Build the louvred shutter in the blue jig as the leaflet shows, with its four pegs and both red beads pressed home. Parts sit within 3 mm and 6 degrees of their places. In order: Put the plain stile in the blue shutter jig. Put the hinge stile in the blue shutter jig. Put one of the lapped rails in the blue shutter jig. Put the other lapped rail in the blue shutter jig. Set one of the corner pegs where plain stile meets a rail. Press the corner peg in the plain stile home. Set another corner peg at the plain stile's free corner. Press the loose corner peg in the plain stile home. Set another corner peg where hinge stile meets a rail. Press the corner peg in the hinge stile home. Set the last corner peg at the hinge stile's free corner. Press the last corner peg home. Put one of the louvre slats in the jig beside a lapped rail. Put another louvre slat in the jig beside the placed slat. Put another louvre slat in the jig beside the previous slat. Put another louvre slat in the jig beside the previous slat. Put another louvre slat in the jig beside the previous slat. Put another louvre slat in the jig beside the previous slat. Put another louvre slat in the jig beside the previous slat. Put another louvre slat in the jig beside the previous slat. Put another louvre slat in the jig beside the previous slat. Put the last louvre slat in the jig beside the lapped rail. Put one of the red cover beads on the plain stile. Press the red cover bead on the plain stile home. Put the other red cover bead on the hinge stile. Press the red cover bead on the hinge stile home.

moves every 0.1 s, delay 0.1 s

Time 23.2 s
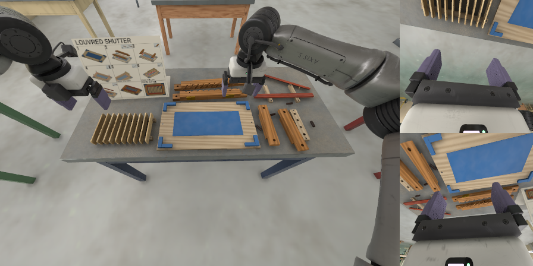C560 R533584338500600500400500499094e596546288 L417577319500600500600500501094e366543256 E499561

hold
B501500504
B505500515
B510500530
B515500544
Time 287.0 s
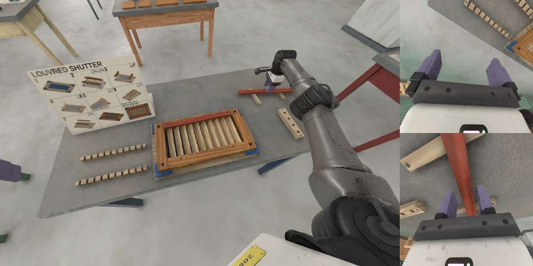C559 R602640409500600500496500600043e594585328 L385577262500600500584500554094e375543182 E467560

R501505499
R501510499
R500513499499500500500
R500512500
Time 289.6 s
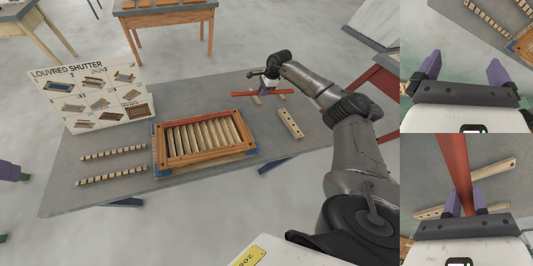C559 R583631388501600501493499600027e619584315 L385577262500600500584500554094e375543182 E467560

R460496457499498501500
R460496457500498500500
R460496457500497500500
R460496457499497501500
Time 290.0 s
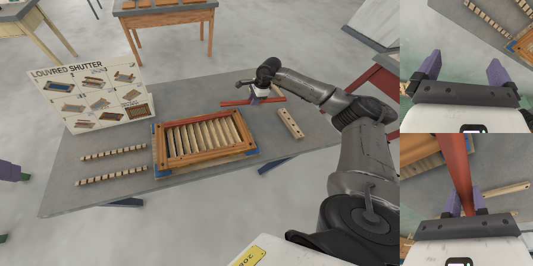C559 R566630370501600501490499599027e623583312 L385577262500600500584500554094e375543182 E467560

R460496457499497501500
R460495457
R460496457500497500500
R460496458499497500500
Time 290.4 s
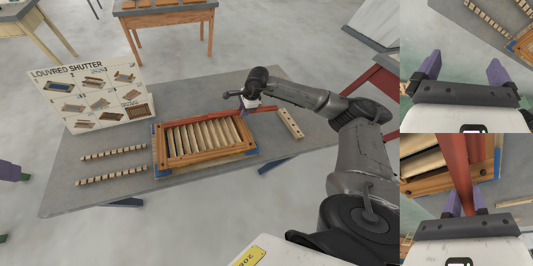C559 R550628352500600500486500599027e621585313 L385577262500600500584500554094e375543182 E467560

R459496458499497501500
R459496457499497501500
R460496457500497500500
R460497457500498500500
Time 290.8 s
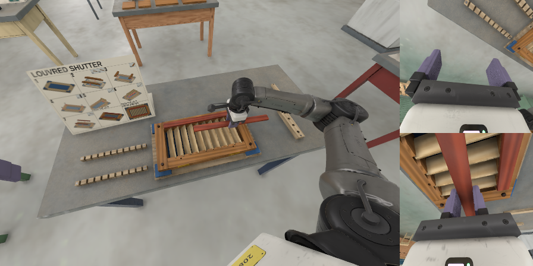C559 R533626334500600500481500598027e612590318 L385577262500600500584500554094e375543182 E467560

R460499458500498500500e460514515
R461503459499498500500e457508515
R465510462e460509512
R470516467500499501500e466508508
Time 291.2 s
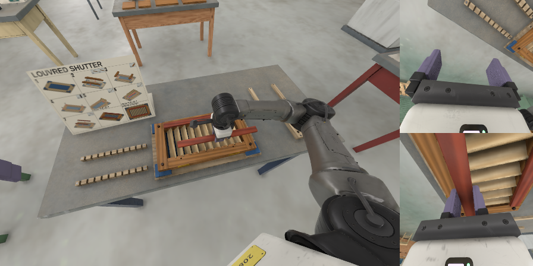C559 R516626317500600500478500598027e596596324 L385577262500600500584500554094e375543182 E467560

R481518478500499501500e479503505
R490515489e490501502
R497509497
hold
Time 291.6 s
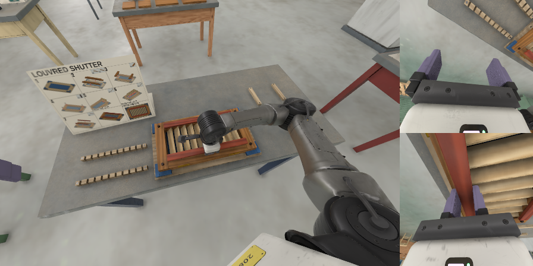C559 R507633307500600500477500597027e586598327 L385577262500600500584500554094e375543182 E467560

hold
hold
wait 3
R501503500
R503505499
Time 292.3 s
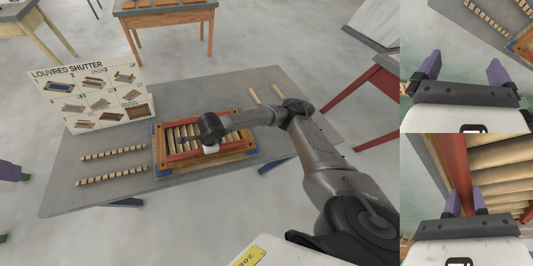C559 R507634307500600500477500597027e586599327 L385577262500600500584500554094e375543182 E467560

R502506499
R501504500
R499502500
hold
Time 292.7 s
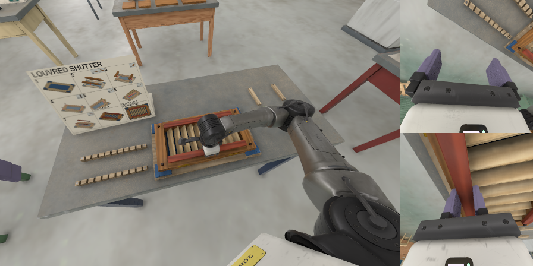C559 R508636306500600500477500597027e586600326 L385577262500600500584500554094e375543182 E467560

R499502500
hold
R500502500
R500503500
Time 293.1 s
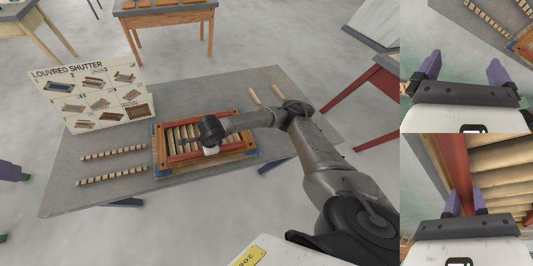C559 R507636306500600500477500597027e586600326 L385577262500600500584500554094e375543182 E467560

hold
R500501500
hold
hold
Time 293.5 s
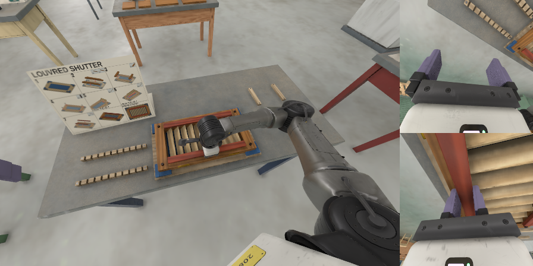C559 R507637306500600500477500597027e586600326 L385577262500600500584500554094e375543182 E467560

R500500500500500500510
hold
hold
hold
hold
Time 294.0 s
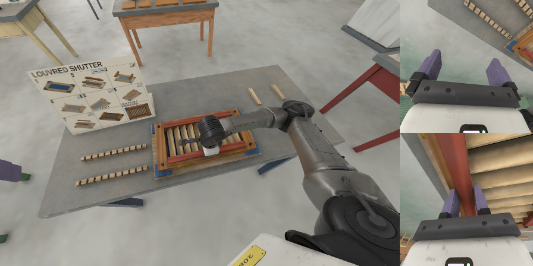C559 R507637306500600500477500597036e586600326 L385577262500600500584500554094e375543182 E467560

hold
R500498500
R499494500
R499492500500500500471
hold
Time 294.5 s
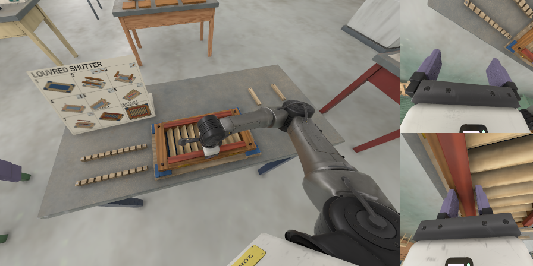C559 R507636306500600500477500597037e586600326 L385577262500600500584500554094e375543182 E467560

hold
hold
hold
hold
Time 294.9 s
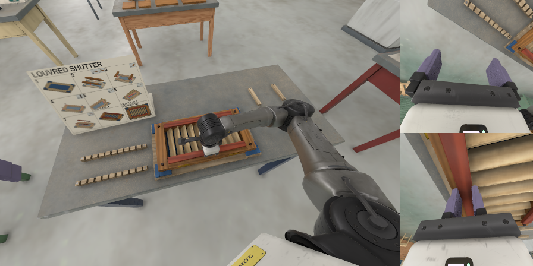C559 R507635306500600500477500597019e586600326 L385577262500600500584500554094e375543182 E467560

hold
hold
R500501500
R500503500
R500507500
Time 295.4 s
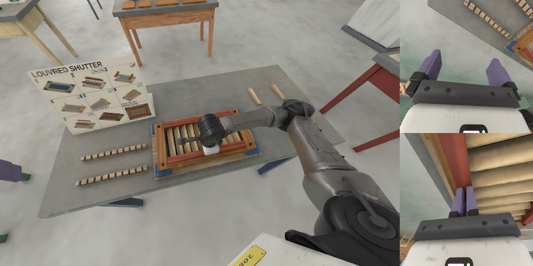C559 R507635306500600500477500597006e586600326 L385577262500600500584500554094e375543182 E467560

R500510500
R500514500
R500516500
R500516500
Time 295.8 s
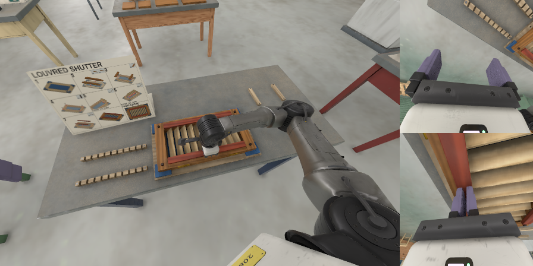C559 R507636306500600500477500597006e586600326 L385578262500600500584500554094e375543182 E467560

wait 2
R500512500
R500508500
R500503500
R500500500500500500531
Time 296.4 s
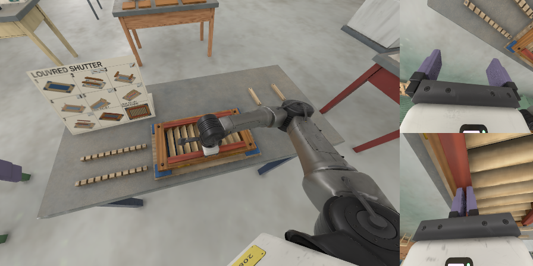C559 R507636306500600500477500597006e586600326 L385577262500600500584500554094e375543182 E467560

R500499500
hold
R500499500
hold
hold
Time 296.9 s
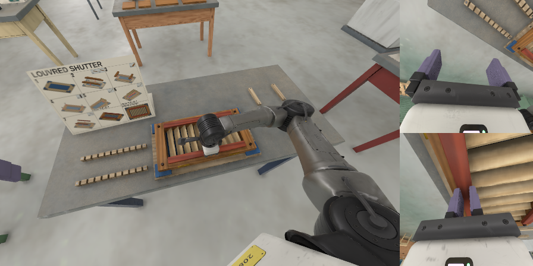C559 R507635306500600500477500597020e586600326 L385577262500600500584500554094e375543182 E467560

hold
hold
hold
R500503500
R500505500
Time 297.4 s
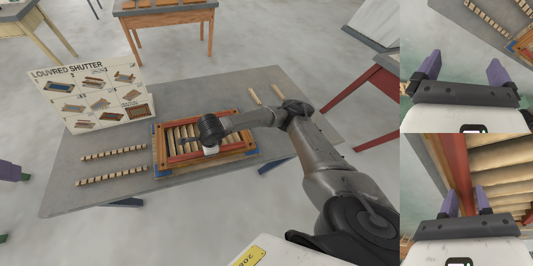C559 R507635306500600500477500597037e586600326 L385577262500600500584500554094e375543182 E467560

R500506500
R500506500
hold
hold
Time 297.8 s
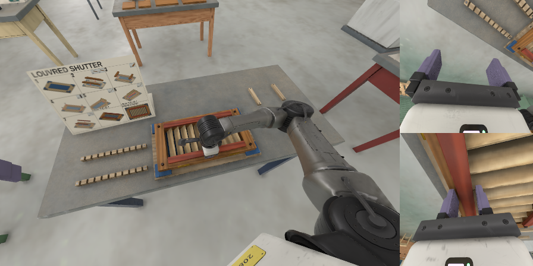C559 R507637306500600500477500597037e586601326 L385577262500600500584500554094e375543182 E467560

hold
R500500500500500500480
hold
hold
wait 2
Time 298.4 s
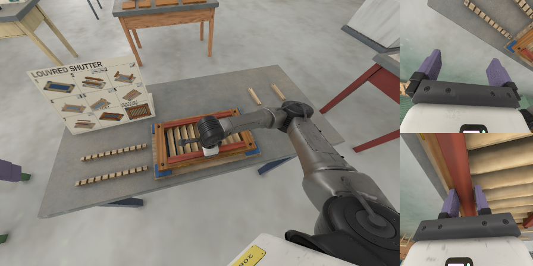C559 R507638306500600500477500597029e586601326 L385577262500600500584500554094e375543182 E467560

hold
R500499500
R500496500
R500495500
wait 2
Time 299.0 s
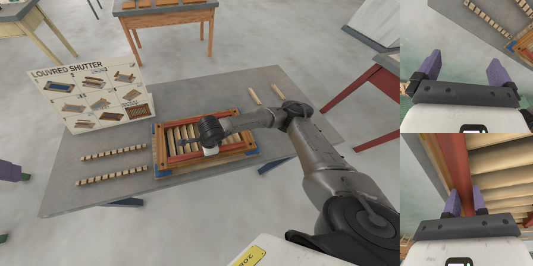C559 R507637306500600500477500597027e586601326 L385577262500600500584500554094e375543182 E467560

hold
R500501501500500500511
R500504501
hold
R500501500
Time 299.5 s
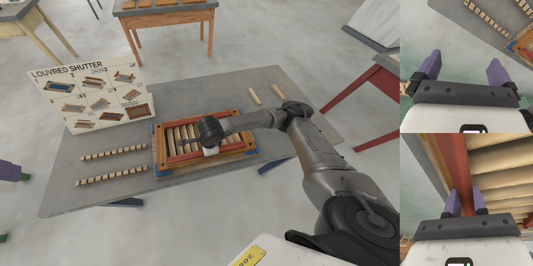C559 R507638306500600500477500597027e586601326 L385577262500600500584500554094e375543182 E467560

R500495500
R500487501
R502477506
R505471513
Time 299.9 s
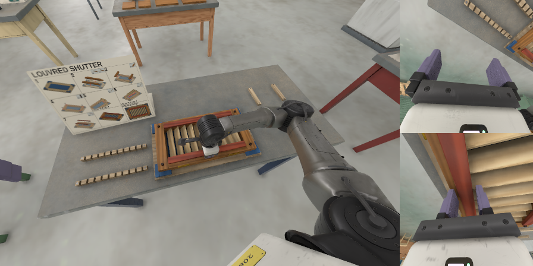C559 R507635306500600500477500597038e586600326 L385577262500600500584500554094e375543182 E467560

R509469523
R512470529500500500532
R513472521
R513475506
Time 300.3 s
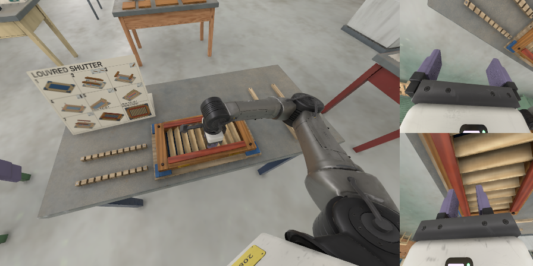C559 R511623315500600500477500597038e590592328 L385577262500600500584500554094e375543182 E467560

R514475486e512475502
R515475471e508476502
R516475464e506482502
R514477464e501482502
